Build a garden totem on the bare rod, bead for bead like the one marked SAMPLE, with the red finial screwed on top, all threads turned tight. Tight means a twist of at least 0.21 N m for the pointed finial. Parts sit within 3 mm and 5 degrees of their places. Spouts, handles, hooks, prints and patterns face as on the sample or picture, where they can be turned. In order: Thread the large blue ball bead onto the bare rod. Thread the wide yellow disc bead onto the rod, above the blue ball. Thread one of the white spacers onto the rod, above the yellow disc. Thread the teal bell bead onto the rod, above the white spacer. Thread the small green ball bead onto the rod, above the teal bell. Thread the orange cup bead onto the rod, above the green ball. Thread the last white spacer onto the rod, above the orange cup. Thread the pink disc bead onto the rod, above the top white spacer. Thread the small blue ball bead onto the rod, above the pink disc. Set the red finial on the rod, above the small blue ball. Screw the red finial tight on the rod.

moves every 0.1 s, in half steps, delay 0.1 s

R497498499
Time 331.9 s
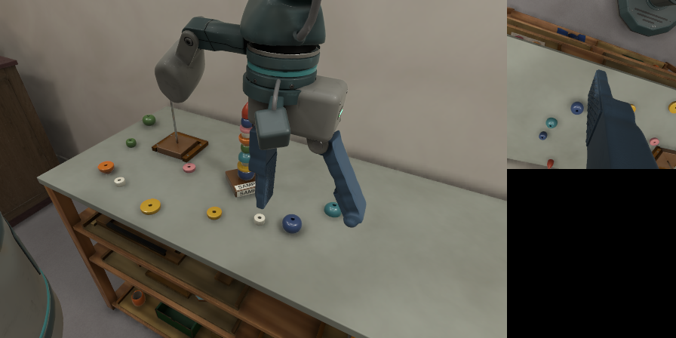C537 R510561318499600500409499542090e451423305

E510510
E533536
E564569
E589596
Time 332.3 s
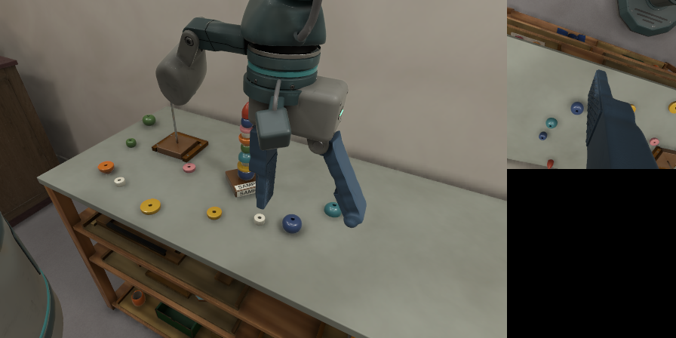C537 R510561318499600500409499542090e451423305

E600607
E590597
E563568
hold
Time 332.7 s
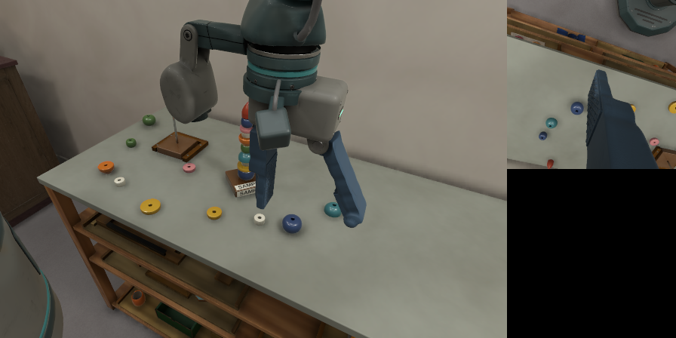C537 R510561318499600500409499542090e451423305

hold
hold
hold
hold
hold
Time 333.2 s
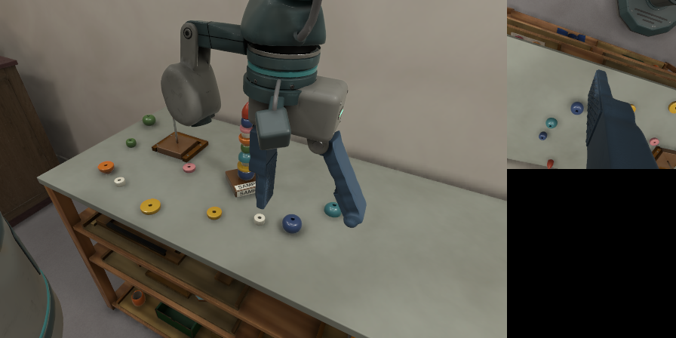C537 R510561318499600500409499542090e451423305

hold
B502496500
B505486500
B510473500
B515461500
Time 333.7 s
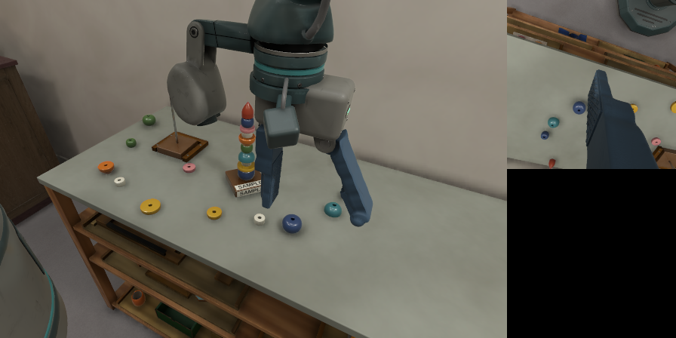C537 R513560318499600500409499542090e454423305

B518451500
B520445500
B522442500
B522443500
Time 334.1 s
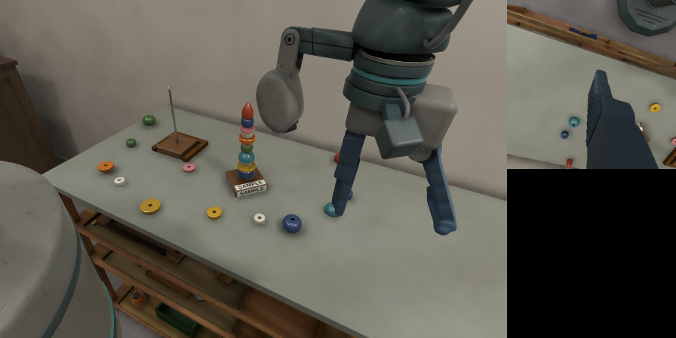C537 R537561316499600500409499542090e475423303

B520446500
B518452500
B515461500
B510473500
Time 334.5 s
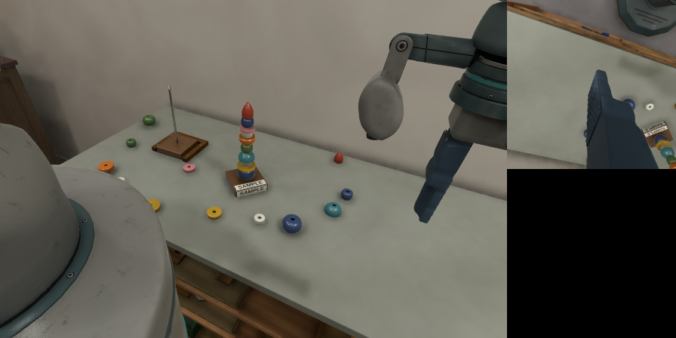C537 R560561314499600500409499542090e499423301

B505486500
hold
hold
hold
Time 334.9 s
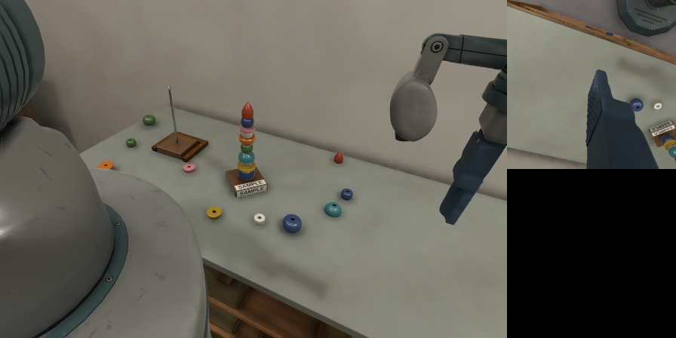C537 R565560314499600500409499542090e506422301

hold
hold
hold
hold
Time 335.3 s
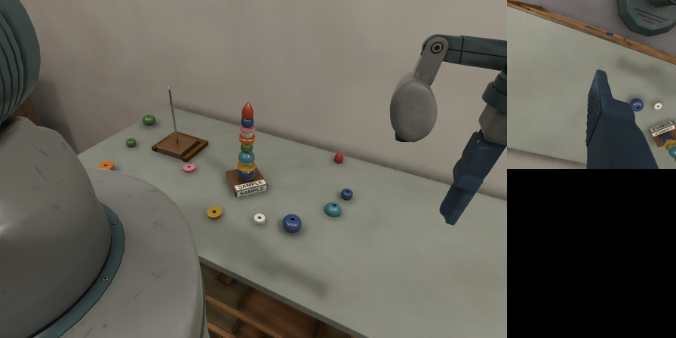C537 R566561314499600500409499542090e507423301

R497498499
R497506499e503510501
R497518499e503522501
R497530499e503536501
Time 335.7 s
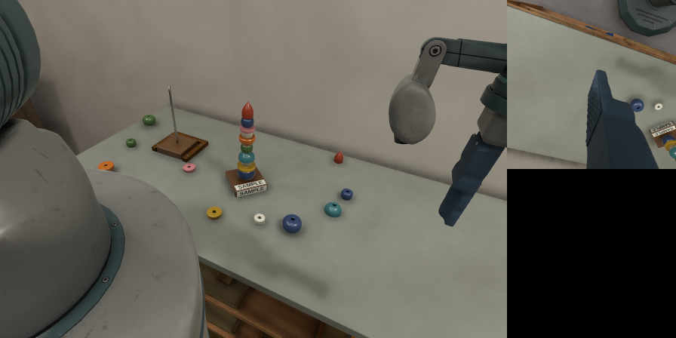C537 R566562314499600500409499542090e507423301

R497540499e504544500
R497550499e508548503
R497548499e508548503
R497542499e504544500
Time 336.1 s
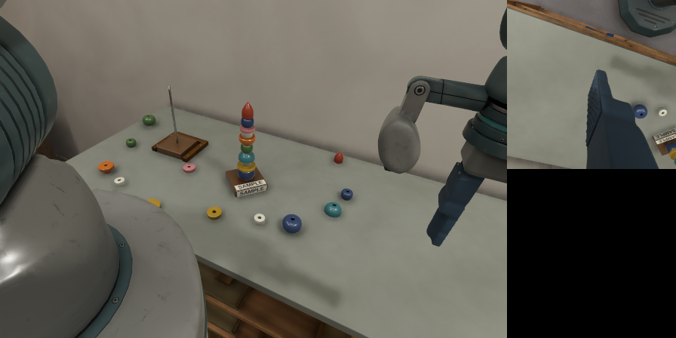C537 R566572314499600500409499542090e508432301

R497538499e503542501
R497534499e500540500
R497536499e500542500
R497540499e503544501
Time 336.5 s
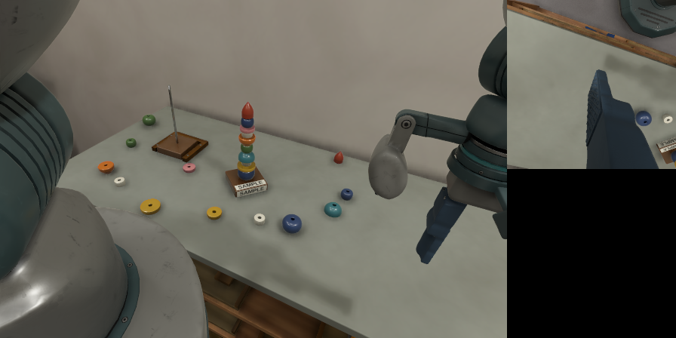C537 R566581314499600500409499542090e508441301

R497540499e503544501
R497538499e503542501
R497534499e500540500
R497536499e502542499
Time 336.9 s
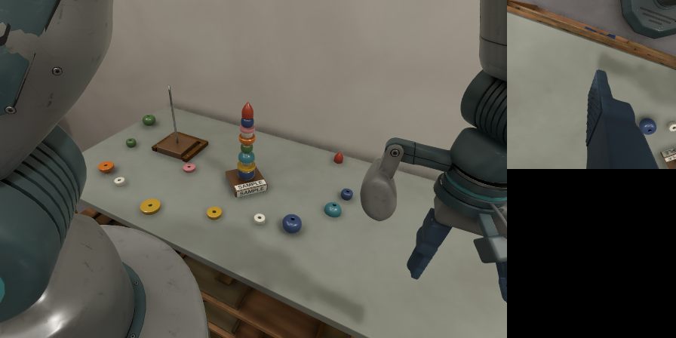C537 R566590314499600500409499542090e508450301

R497538499e502542499
R497532499e497540499
R497520499e493530499
hold
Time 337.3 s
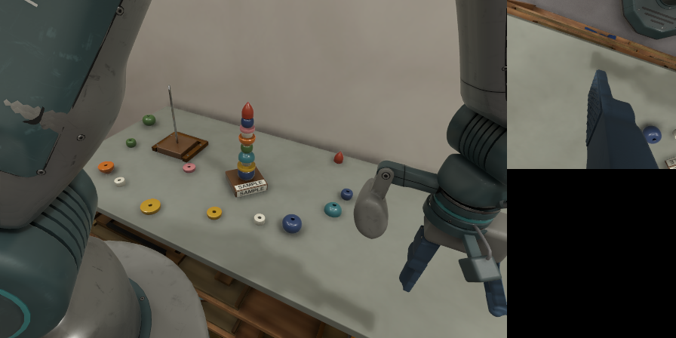C537 R566598314499600500409499542090e508459301

hold
hold
hold
hold
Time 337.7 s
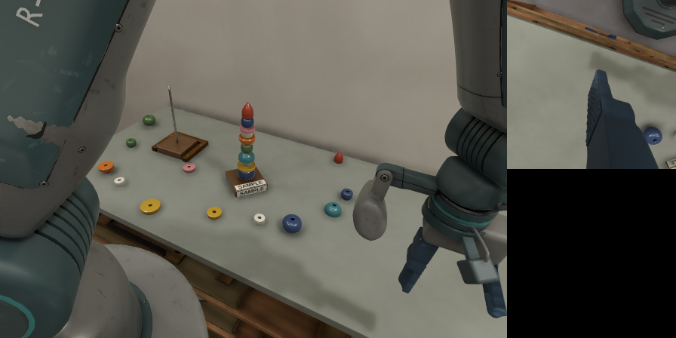C537 R566598314499600500409499542090e507460301

R491500504496494502479
R485504511493488503500
R477510521486476504500
R470516527481466506500
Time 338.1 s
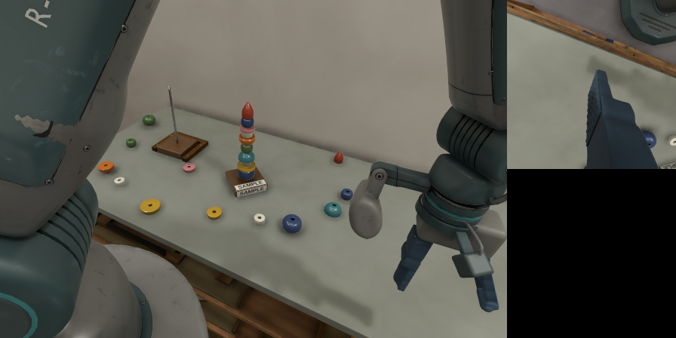C537 R564599316497600496407499536084e507461302

R465518533475458507500
R464520537472452505500
R466520537472450501500
R469518535472450498500
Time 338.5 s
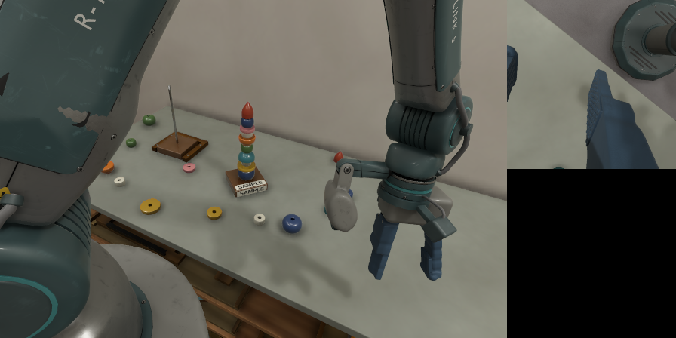C537 R558603322497598479400499509069e508463313

R474516534472450496500
R474516534474450495500
R475516534475448493500
R479516535476448489500
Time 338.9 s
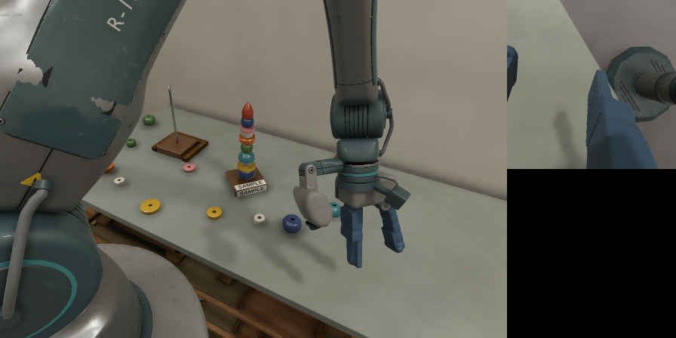C537 R552608331513590459406499467069e505467326

R479516539478450486500
R481514540479450484500
R478512541479450481500
R478512544481448479500
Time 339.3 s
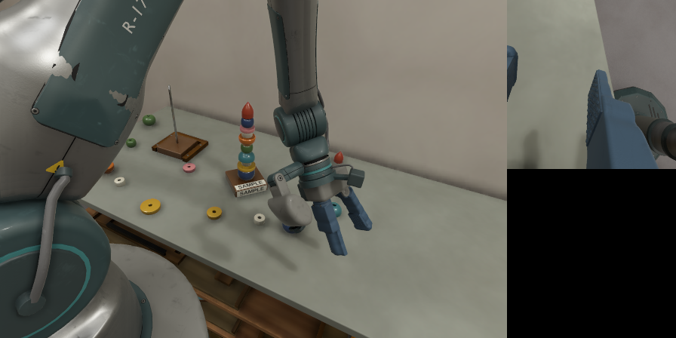C537 R549611339540580454425499434069e500471340

R478514548484448479500
R479514549485450479500
R476514553487450475500
R472514557490448474500
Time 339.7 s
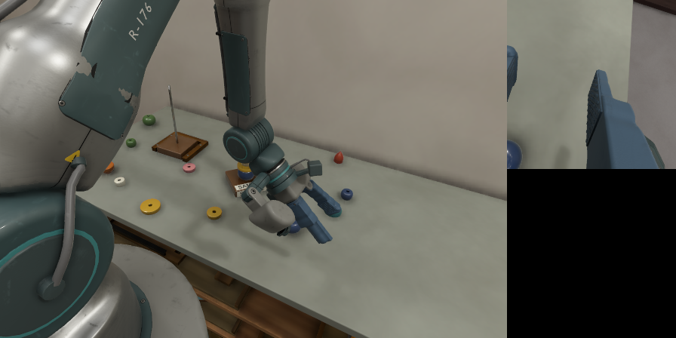C537 R544614350567566465455499411069e492478354

R470516561492448473500
R468516563495450472500
R467520563496454474500
R467522557499460478500
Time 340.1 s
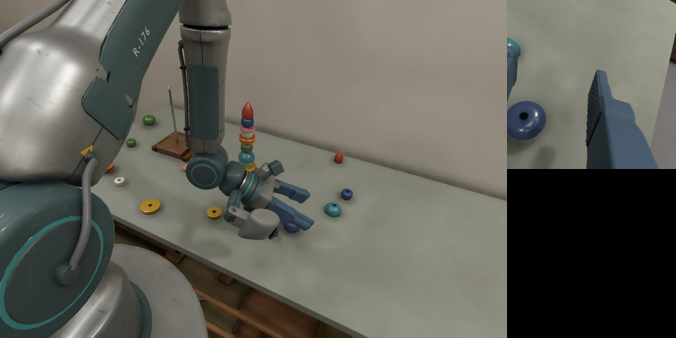C537 R538618364587549492491500400069e483490369

R478522541501472484500
R487518522500484490500
R495510508500494496500
hold
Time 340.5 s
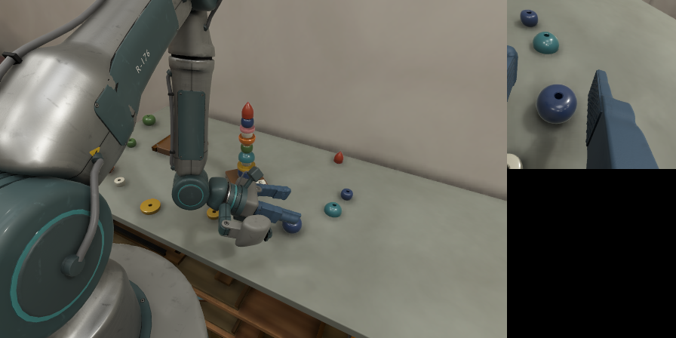C537 R534623372592539508509499400069e477503378

hold
hold
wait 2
R500494496
hold
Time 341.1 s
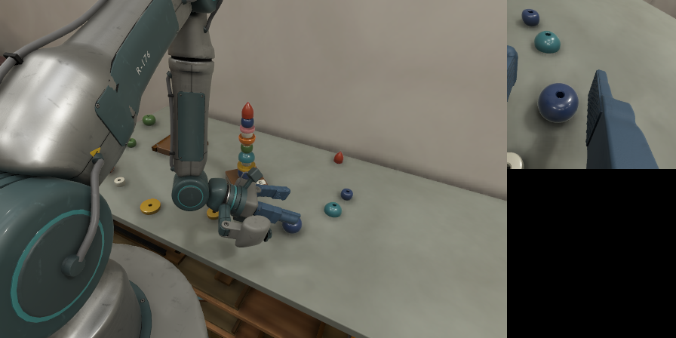C537 R534623372592539508509499400069e477504378

hold
hold
R510502499
R522508500
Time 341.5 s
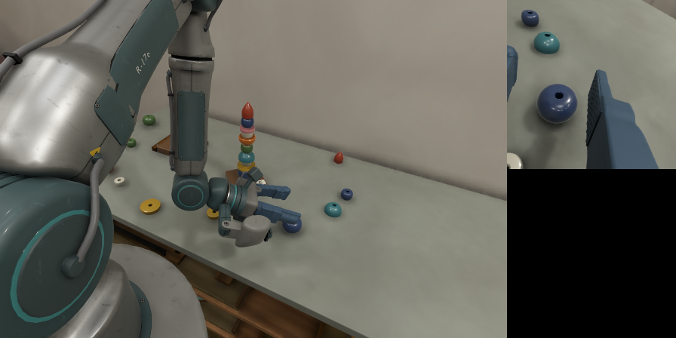C537 R534622371592539508509499400069e477503378

R528524501
R528538501
R516546501
R506544501
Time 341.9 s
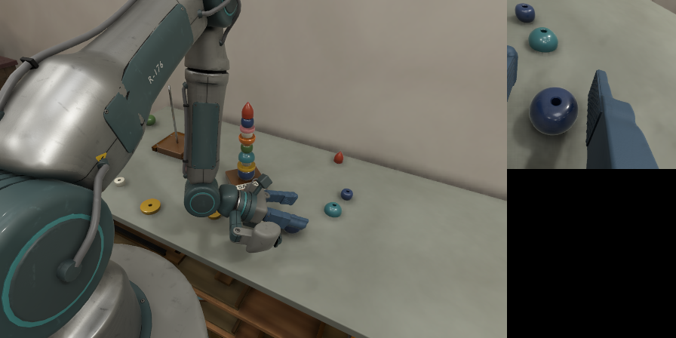C537 R539628372592539508509499400069e483508379

R498532502
R498518502
R498506500
hold
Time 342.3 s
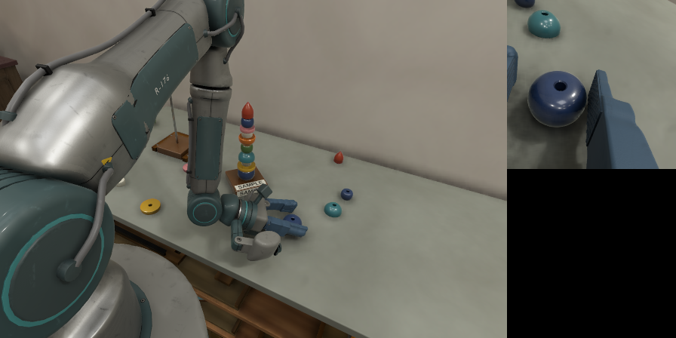C537 R540635373592539508509499400069e484516381

R500498498500500500460
R500498498500500500460
R500498500500500500460
R500498500500500500460
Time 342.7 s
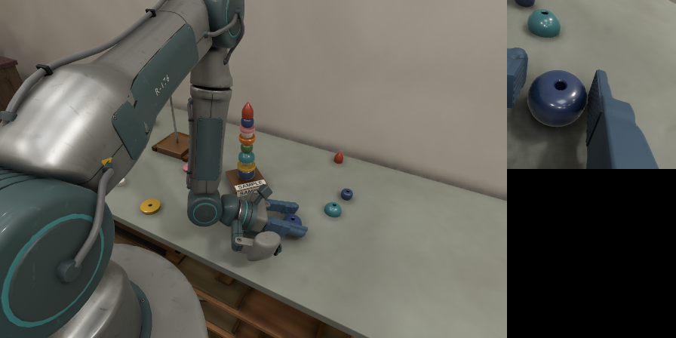C537 R540636373592539508509499400052e484516381

R500498500500500500490
R498498498500500500490
R498498498500500500490
hold
R500498498
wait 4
R496488500
R488476503
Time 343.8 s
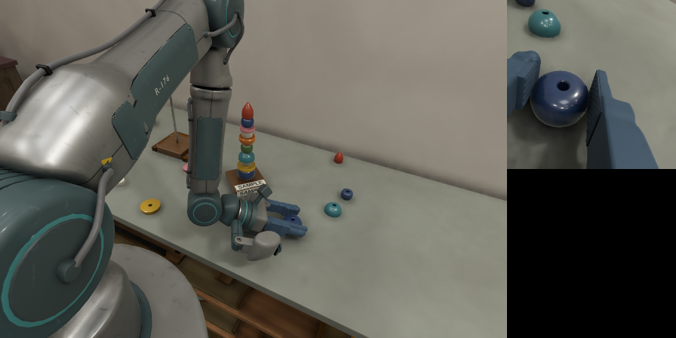C537 R540636373592539508509499400050e484516381

R467462510
R446454518
R425450526
R414452531
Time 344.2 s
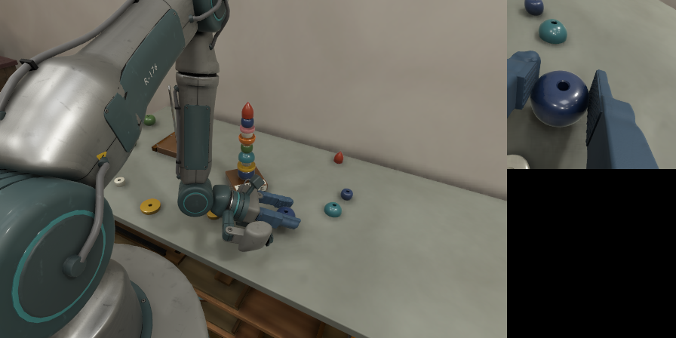C537 R533629375592539508509499400050e476509381

R409454536
R411456538500498500500
R413456542500496500500
R416454546502496500500
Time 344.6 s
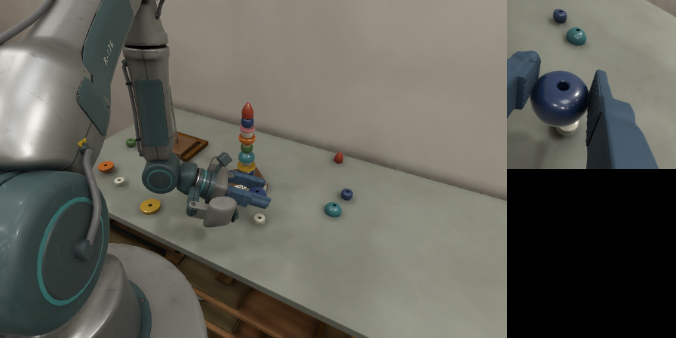C537 R514619383592539508510499400050e454499379

R418452549502496500500
R422450554500494500500
R427448559500494500500
R433448564502494500500
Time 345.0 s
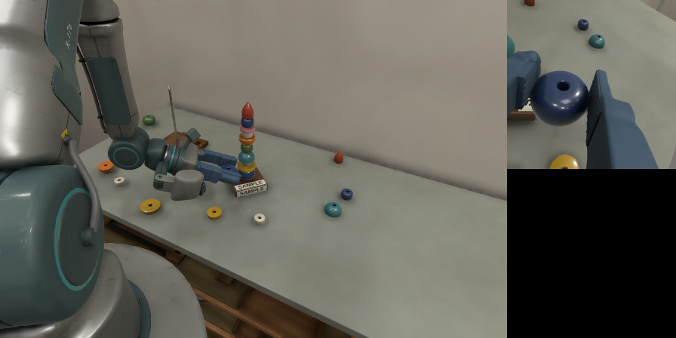C537 R496610394591539511513498401050e439490373

R437448568
R439448570500496500500
R443448571500494500500
R445448573
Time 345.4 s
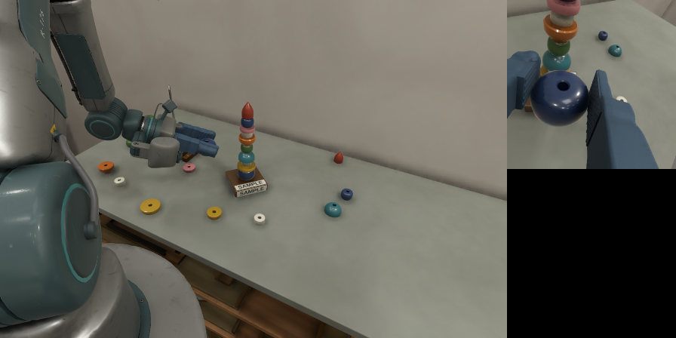C537 R482599409591539514516498401050e432485367

R448448577
R449450579502496500500
R450452579
R451452579
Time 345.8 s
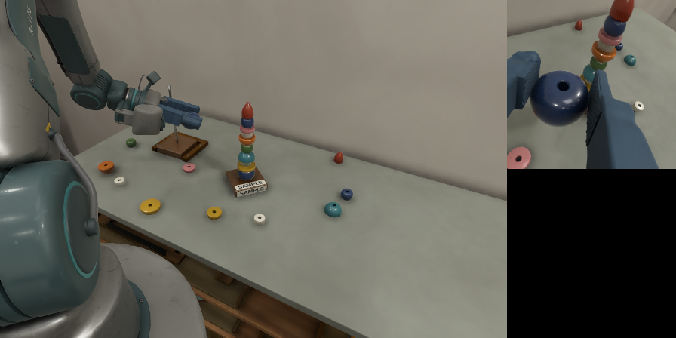C537 R470589425590540516518498402050e428484365

R452454581
R453456581
R453458581
R455460582502500498500
